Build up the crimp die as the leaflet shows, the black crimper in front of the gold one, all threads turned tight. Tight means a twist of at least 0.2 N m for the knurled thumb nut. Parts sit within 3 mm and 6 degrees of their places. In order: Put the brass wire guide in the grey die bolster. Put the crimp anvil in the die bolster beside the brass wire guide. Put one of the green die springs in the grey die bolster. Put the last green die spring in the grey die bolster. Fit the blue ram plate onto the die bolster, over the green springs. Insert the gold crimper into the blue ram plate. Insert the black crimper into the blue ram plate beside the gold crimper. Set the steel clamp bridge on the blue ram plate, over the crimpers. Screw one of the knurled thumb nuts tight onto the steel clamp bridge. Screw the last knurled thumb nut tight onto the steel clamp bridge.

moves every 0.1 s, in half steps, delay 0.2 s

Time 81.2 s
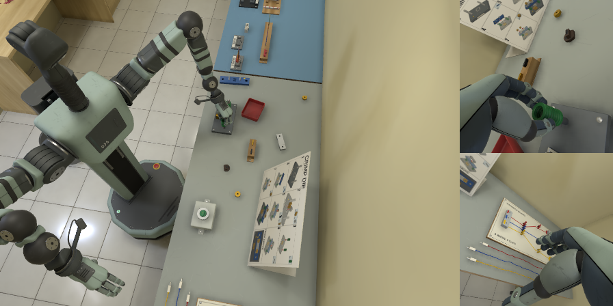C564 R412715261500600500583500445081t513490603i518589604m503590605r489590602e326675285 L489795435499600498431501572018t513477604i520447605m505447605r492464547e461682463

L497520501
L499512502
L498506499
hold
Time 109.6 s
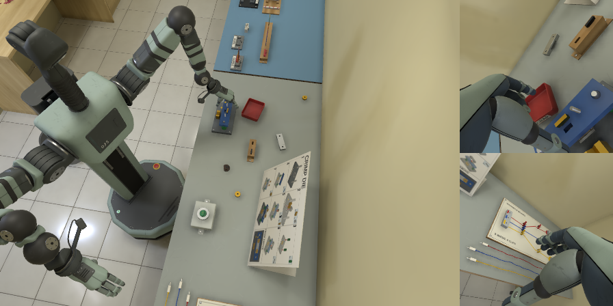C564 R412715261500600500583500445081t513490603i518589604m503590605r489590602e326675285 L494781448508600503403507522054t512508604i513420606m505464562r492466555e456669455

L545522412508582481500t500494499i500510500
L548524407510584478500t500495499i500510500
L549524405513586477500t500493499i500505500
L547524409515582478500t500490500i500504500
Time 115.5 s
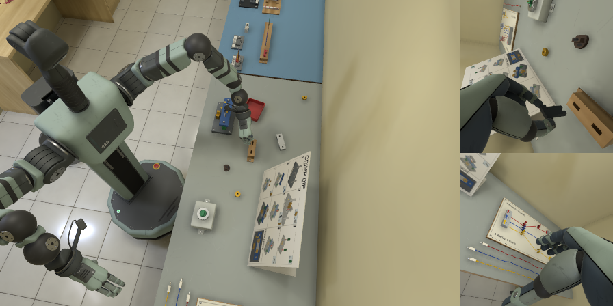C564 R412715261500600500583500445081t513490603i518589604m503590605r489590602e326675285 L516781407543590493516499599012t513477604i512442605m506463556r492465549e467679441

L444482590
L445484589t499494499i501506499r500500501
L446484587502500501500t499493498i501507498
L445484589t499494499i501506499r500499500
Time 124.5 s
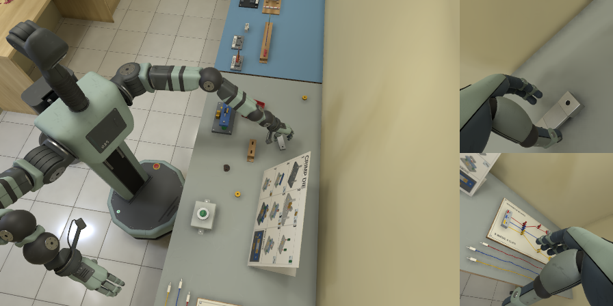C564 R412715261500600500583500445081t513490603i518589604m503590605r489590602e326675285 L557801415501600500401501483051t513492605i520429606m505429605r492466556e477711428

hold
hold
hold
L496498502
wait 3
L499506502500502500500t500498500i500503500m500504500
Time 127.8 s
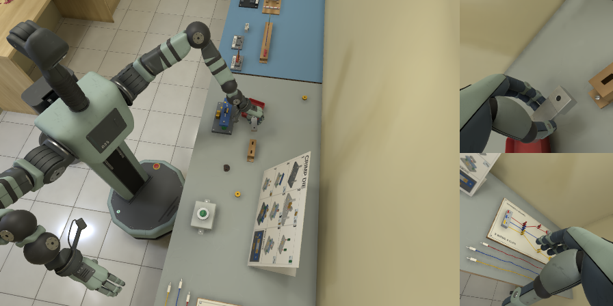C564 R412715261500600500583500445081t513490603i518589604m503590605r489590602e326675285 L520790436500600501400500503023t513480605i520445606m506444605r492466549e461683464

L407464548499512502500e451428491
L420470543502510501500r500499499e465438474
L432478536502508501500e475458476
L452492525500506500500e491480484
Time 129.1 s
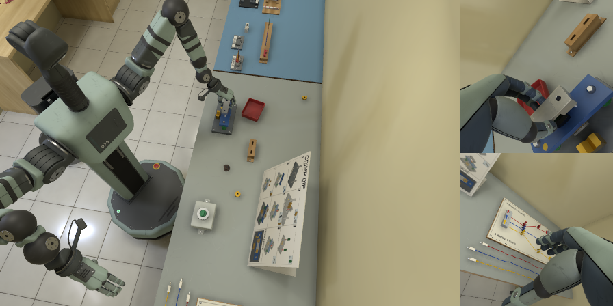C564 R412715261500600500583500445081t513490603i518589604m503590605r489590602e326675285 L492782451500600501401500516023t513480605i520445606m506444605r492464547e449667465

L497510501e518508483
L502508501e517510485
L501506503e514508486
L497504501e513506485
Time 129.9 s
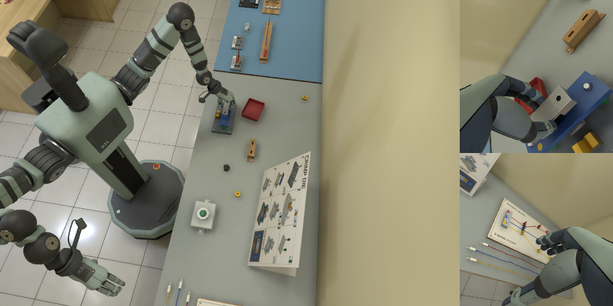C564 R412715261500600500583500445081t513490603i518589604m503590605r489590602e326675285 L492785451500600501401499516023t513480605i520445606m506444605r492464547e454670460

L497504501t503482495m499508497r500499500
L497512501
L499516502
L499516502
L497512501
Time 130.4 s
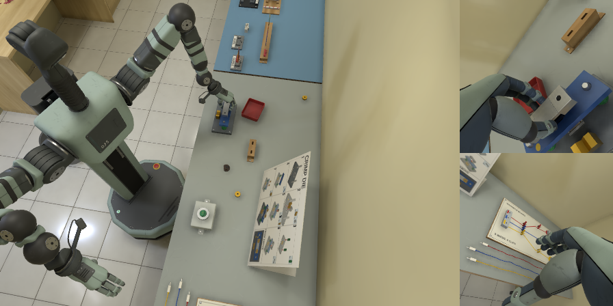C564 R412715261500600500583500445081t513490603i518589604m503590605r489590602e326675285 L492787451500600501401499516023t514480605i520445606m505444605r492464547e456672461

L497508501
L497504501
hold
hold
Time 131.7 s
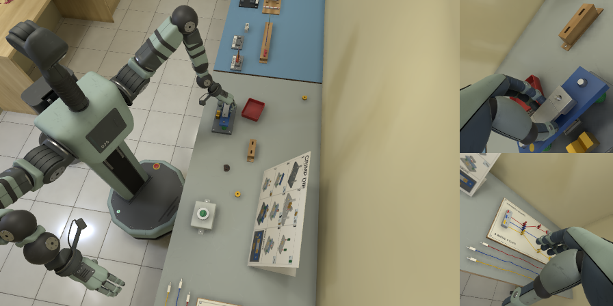C564 R412715261500600500583500445081t513490603i518589604m503590605r489590602e326675285 L492789451500600501401499516028t514483605i520443606m505442605r492463547e456673462

L505462453500494500500t499506500r500501504
L508480431501492498500t500502500m500495500r500501504
L509502415501488498500r500501504
L510516410500488500500r500501504
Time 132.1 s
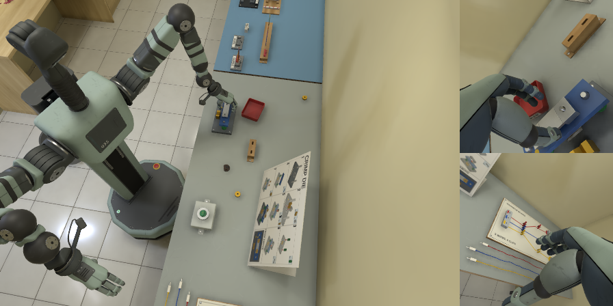C564 R412715262500600500583500445081t513490603i518589604m503590605r489590602e326674285 L493783445500600501401500512048t513491605i520432606m505431605r492465551e456667451

L511518411500488500500
L509518412498488499500
L507516411498488499500
L509516412498488499500
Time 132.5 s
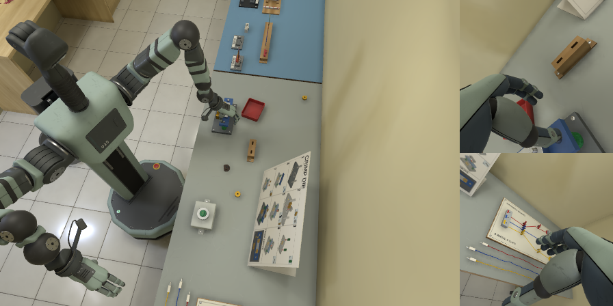C564 R412715261500600500583500445081t513490603i518589604m503590605r489590602e326675285 L495786425500600501400500504048t513491605i520431606m505430605r492466555e461669427

L510516413498488499500
L509516415500488500500
L509516415500488500500
L510518413498488499500
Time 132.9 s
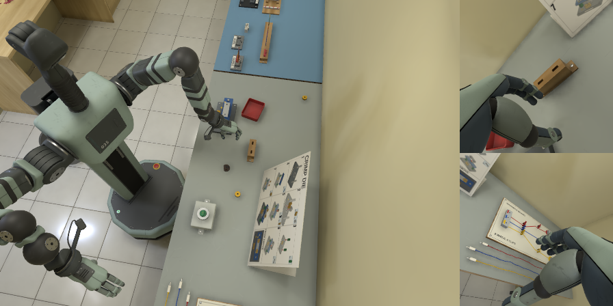C564 R412715261500600500583500445081t513490603i518589604m503590605r489590602e326675285 L497790406501600501400501496048t513491605i520431606m505430605r492466555e458675406

L510518413498488499500
L512516414500488500500
L512516414500488500500
L511516416498490499500
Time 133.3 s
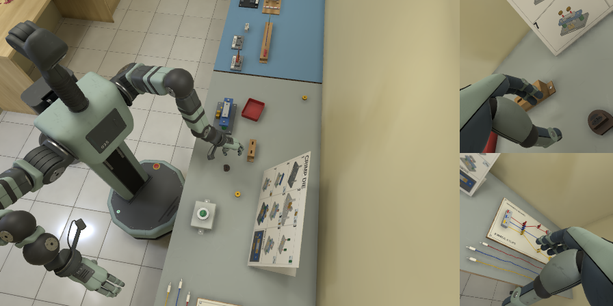C564 R412715261500600500583500445081t513490603i518589604m503590605r489590602e326675285 L499793387501600500401501488048t513491605i520431606m505430605r492466555e454681392

L509516415498490499500
L510516413498488499500
L509518415500488500500
L509516422500490500500e498556474
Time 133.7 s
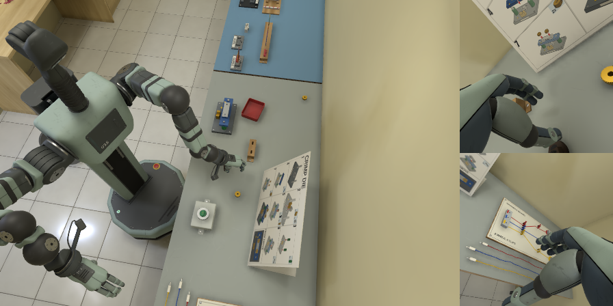C564 R412715261500600500583500445081t513490603i518589604m503590605r489590602e326675285 L501797368501600500402501479048t513491605i520431606m505430605r492466555e451690383

L507512432498492499500e501552481
L508510452498494499500
L504506469500496500500
L503502485
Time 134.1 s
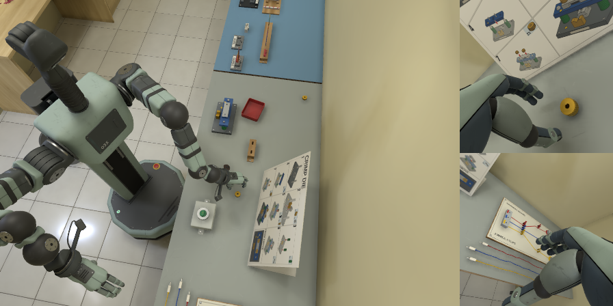C564 R412715261500600500583500445081t513490603i518589604m503590605r489590602e326674285 L503800352501600500404501472048t513491605i520431606m505430605r492466555e450700378

hold
hold
hold
hold
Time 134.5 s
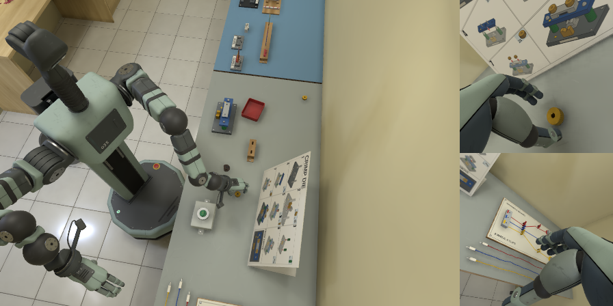C564 R412715261500600500583500445081t513490603i518589604m503590605r489590602e326675285 L504801349501600500404500471048t513491605i520431606m505430605r492466555e449702377

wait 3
L501508506t500497500i500502500m500504500
L501516506t500495500i500504500m500505500
L501522503m500505500
L501522503498500499500t500496500i500505500m500505500
L501518503t500496500i500506500m500505500
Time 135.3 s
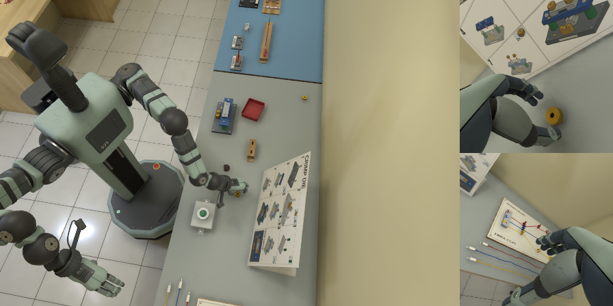C564 R412715261500600500583500445081t513490603i518589604m503590605r489590602e326675285 L504803349501600500404500471042t513488605i520433606m505434605r492466555e450704376

L499512504t499496500i500507500m500505500
L498508503t499496500i500507500m500505500
Lt500495500i500507500m500505500
L499502502t500495500i500507500m500505500
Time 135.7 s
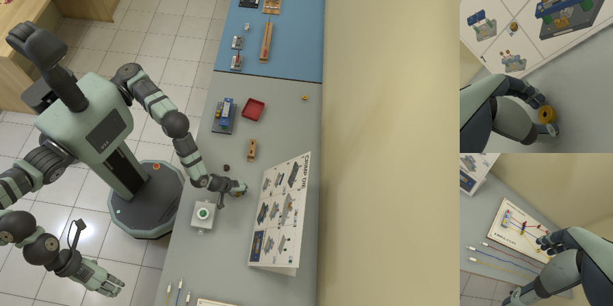C564 R412715261500600500583500445081t513490603i518589604m503590605r489590602e326675285 L504807349501600499404501471031t513484605i520440606m505440605r492466555e450707376

Lt500495500i500507500m500505500
Lt500495500m500505500
Lt500500499i500502499m500505500
Lm500503500
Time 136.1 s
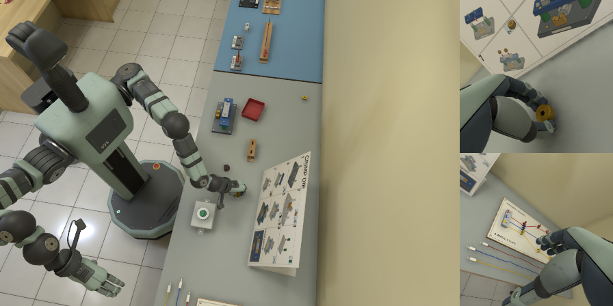C564 R412715261500600500583500445081t513490603i518589604m503590605r489590602e326675285 L504808349501600499404501471021t512480605i521447606m505446605r492466555e450707376

Lt501493499i499506499m500502499
L501494503t501487497i499508498m500502498r500500498
L501486503t501487498
L498480521500484500500r500500497
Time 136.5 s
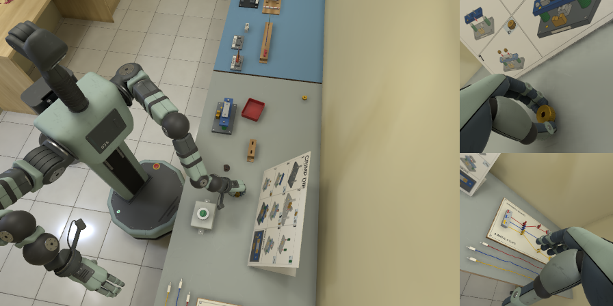C564 R412715261500600500583500445081t513490603i518589604m503590605r489590602e326675285 L504808349501600499404501471020t512481605i521449606m505448606r492466555e450707376

L493476553500458500500m500503499
L489474584500432500500r500500498
L488472600500416500500i498508498m500504499r500500498
L486472606500410500500t502488497r500500498
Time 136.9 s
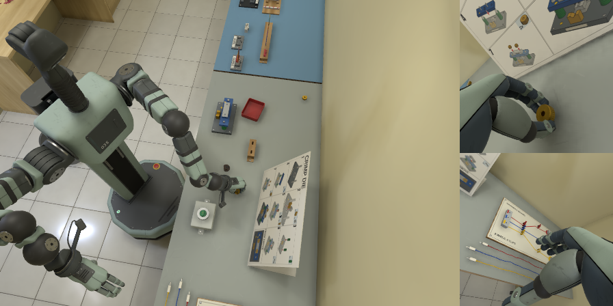C564 R412715261500600500583500445081t513490603i518589604m503590605r489590602e326675285 L503804356501600499412501452019t512479605i521448606m505448605r492466552e452704378

L487470609500408500500t503487497i498509497m500505498r500500498
L486468611500408500500t503486497r500500498
L486468611502406501500r500499498
L487470609502408501500r500499498
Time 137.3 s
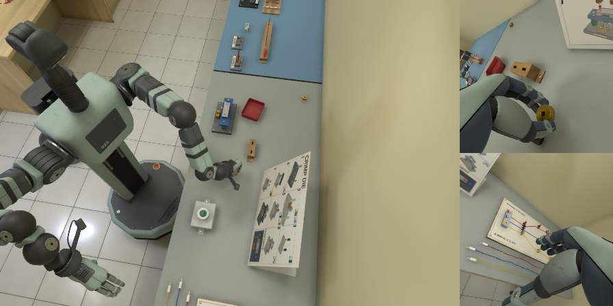C564 R412715261500600500583500445081t513490603i518589604m503590605r489590602e326675285 L501798378502600499459500409018t512479605i521449606m506448605r492466550e459700387

L487470609500408500500e541490568
L487470609500408500500e535482577
L486470611500408500500r500499499e531478583
L487470609500410500500e528482594
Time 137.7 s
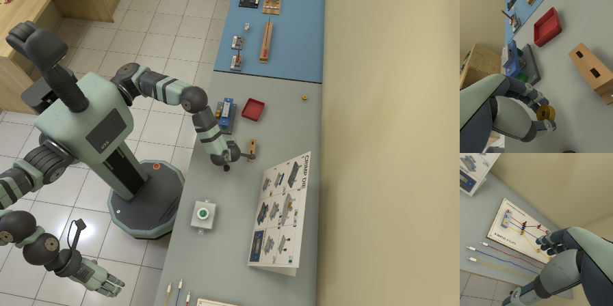C564 R412715261500600500583500445081t513490603i518589604m503590605r489590602e326675285 L498792400502600500525500403018t512479605i521449606m506448605r492465548e468697403

L486470611500408500500e525484603
L486472611500408500500e516486612
L486474611500408500500e507490618
L484474610500406500500e498494621
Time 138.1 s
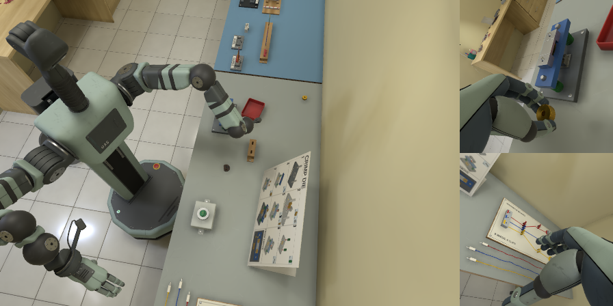C564 R412715261500600500583500445081t513490603i518589604m503590605r489590602e326675285 L496786423501600500580499440018t512479605i521449606m506448605r492464547e473692425

L486478606500408500500e487498619
L486484599500414500500e480504612
L488494586500428500500
L488504564502446501500
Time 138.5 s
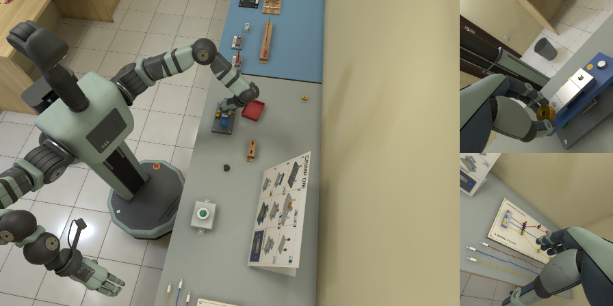C564 R412715261500600500583500445081t513490603i518589604m503590605r489590602e326675285 L494781446501600501600499504018t512479605i521449606m506448605r492464547e471691452

L493512539502468501500
L496512517501484498500
L497504505501494498500
L497498501
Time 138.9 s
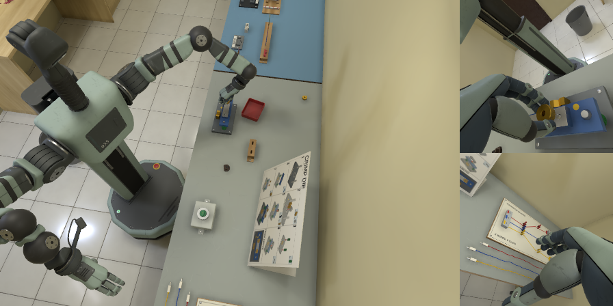C564 R412715262500600500583500445081t513490603i518589604m503590605r489590602e326674285 L492783458500600501593500537018t512479605i521449606m506448605r492464547e468695463

hold
hold
hold
hold
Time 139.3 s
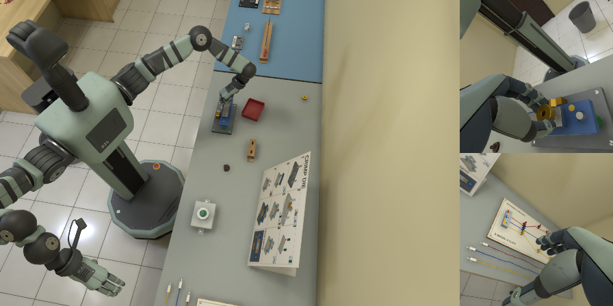C564 R412715261500600500583500445081t513490603i518589604m503590605r489590602e326674285 L492783458501600501592499539018t512479605i521449606m506448605r492464547e467695464

L498498496
L496498495
hold
hold
hold
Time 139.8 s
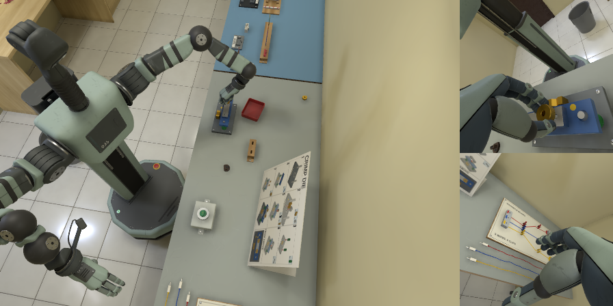C564 R412715261500600500583500445081t513490603i518589604m503590605r489590602e326674285 L492783458501600501592499539018t512479605i521449606m506448605r492464547e467695464

L497504501
L497508501502500501500
L497508501
L497508501
L497506501
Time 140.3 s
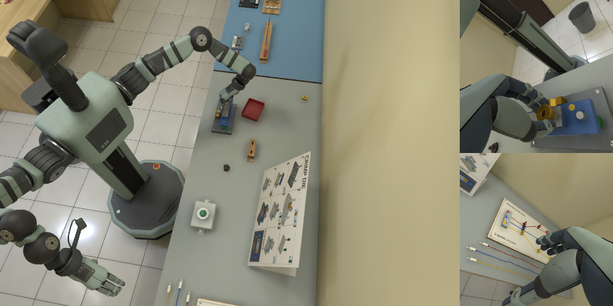C564 R412715261500600500583500445081t513490603i518589604m503590605r489590602e326674285 L492785458500600502592499539018t512479605i521449606m506448605r492464547e468696463

L497506501
hold
hold
hold
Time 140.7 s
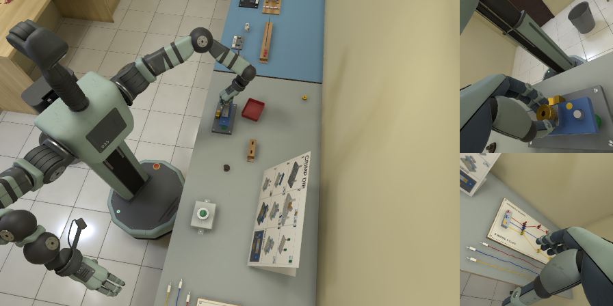C564 R412715261500600500583500445081t513490603i518589604m503590605r489590602e326674285 L492786458500600502592499539018t512479605i521449606m506448605r492464547e468697463

L497500501500532500500t504483495i497510497m499505498
L498500503498566499500t504477492i497513495m499508496
L498500503500594500500t504476492i497514495
L496500502500606500500
L498500503500616500500
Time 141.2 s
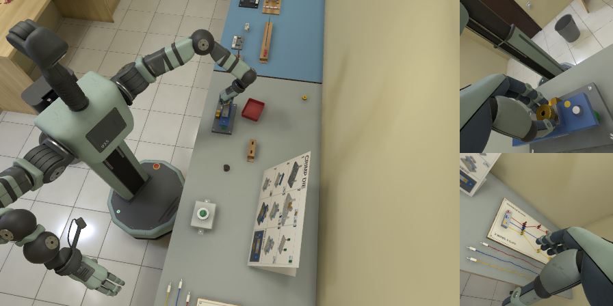C564 R412715261500600500583500445081t513490603i518589604m503590605r489590602e326674285 L492786458501600501600499509017t513478605i521448606m505449605r492464547e471693453

L497500505497616501500
L498500506497618501500
L499500504500616500500
L501500503500616500500
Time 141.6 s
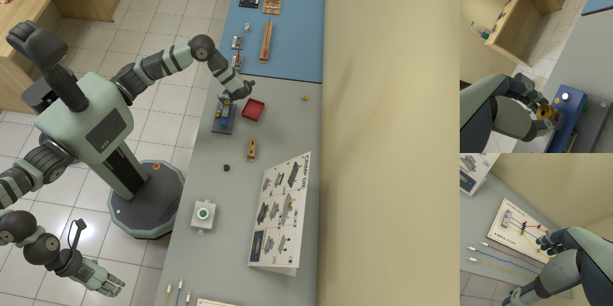C564 R412715261500600500583500445081t513490603i518589604m503590605r489590602e326675285 L492786458501600500573499432017t514478605i521448606m505449604r492464547e470684441

L502500504498614499500t501477492m500507497
L502500504498618499500
L503500502498614499500
L502500501497612501500
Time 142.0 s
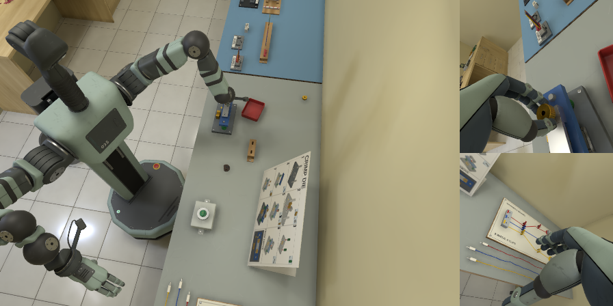C564 R412715261500600500583500445081t513490603i518589604m503590605r489590602e326675285 L492786459501600499497499400017t514478605i521448606m505449604r492464547e465676438

L503502499497608501500e474478557
L500502500498598499500e474480543
L500502500498588499500e479484527
L500502500500582500500e490494522
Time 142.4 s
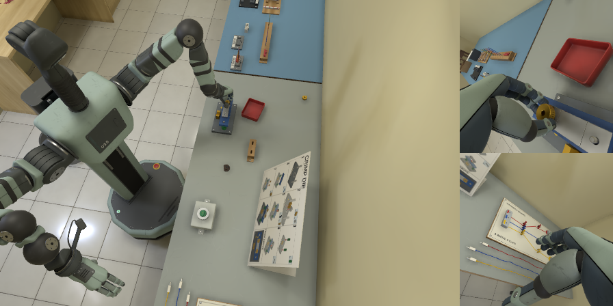C564 R412715261500600500583500445081t513490603i518589604m503590605r489590602e326675285 L493786459500600498426499433017t513478605i521448606m505449605r492464547e460670447

L501500498500582500500e496506531
L500500500498584499500e493516553
L502500501497588501500
L500500500497600501500
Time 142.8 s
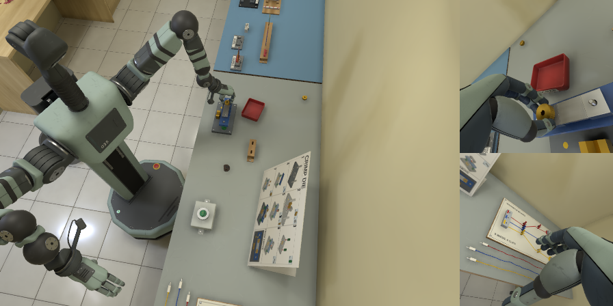C564 R412715261500600500583500445081t513490603i518589604m503590605r489590602e326675285 L493786459499600499401499486017t513478605i521448606m505449605r492464547e458670454

L501500498498612499500t501478492i497516494m500507497
L499500497498618499500
L499500497498618499500
L497500498498618499500
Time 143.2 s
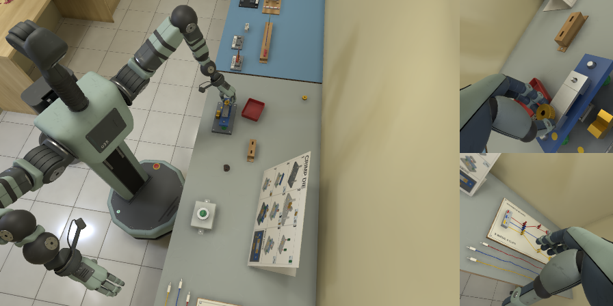C564 R412715262500600500583500445081t513490603i518589604m503590605r489590602e326675285 L493786458498600499417499556017t513478604i521448606m505449605r492464547e457676464

L496500499500618500500e523542506
L496500499500618500500
L496500499498616499500
L496500499498616499500
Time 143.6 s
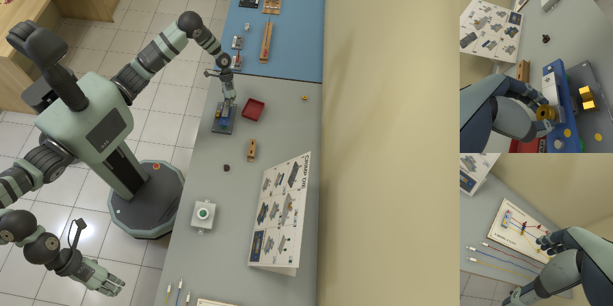C564 R412715261500600500583500445081t513490603i518589604m503590605r489590602e326675285 L493786458498600501488499599017t512478604i521448606m505449605r492464547e462685465

L494500501500618500500
L494500501500616500500
L494500501500614500500
L496500502500616500500
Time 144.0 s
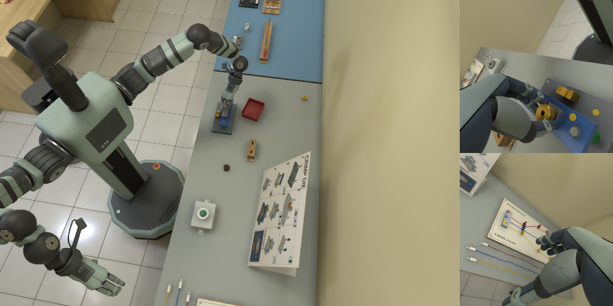C564 R412715261500600500583500445081t513490603i518589604m503590605r489590602e326675285 L492786458499600501567499574017t511478604i521448606m505448605r492464547e470693455

L496500502500614500500
L496500502500598500500t505478493
L496500502500578500500
L497498501498546499500
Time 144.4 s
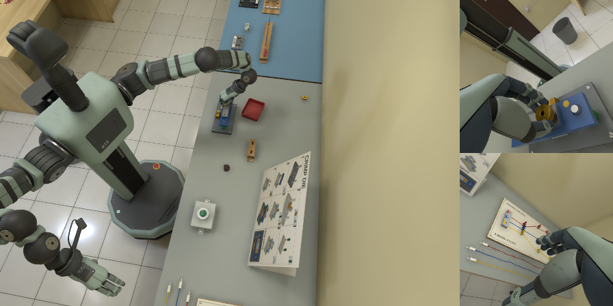C564 R412715261500600500583500445081t513490603i518589604m503590605r489590602e326675285 L492786458500600502600500501017t511478604i521449606m505448605r492464547e475700427

hold
L498500503
hold
Lt502483495i498511496m500505498
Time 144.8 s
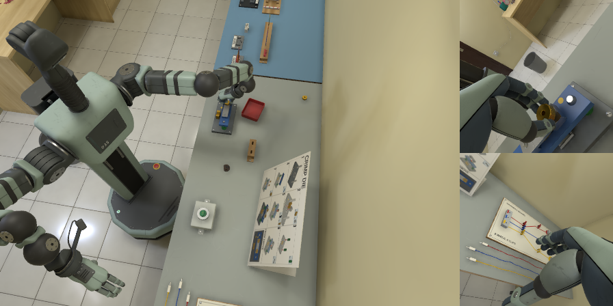C564 R412715261500600500583500445081t513490603i518589604m503590605r489590602e326675285 L492786458501600501596499473017t513478604i521449606m505449605r492464547e474704417

L501500503500498500500t501495499i499503499m500501499
Lt501500500i500499500m500499500
L501500503500498500500t500501500
L501500503500498500500i500499500
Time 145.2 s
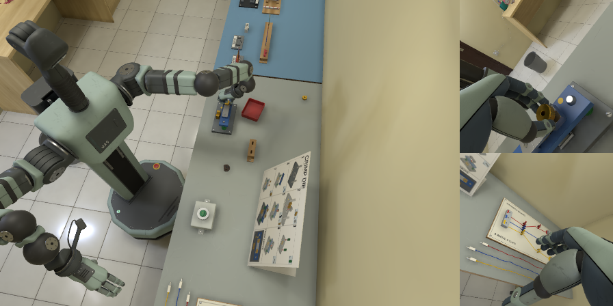C564 R412715261500600500583500445081t513490603i518589604m503590605r489590602e326675285 L492786458501600501597499474019t512479605i521448606m505448605r492464547e475703418

L501500503500496500500t501501500m500499500
L499500502500488500500t501503500i500497500m500497500
L499500502501462498500t501506500i500492499m500493500r500501503e501466566
L499500502501434498500t500506500i499490499m500490500r500501504
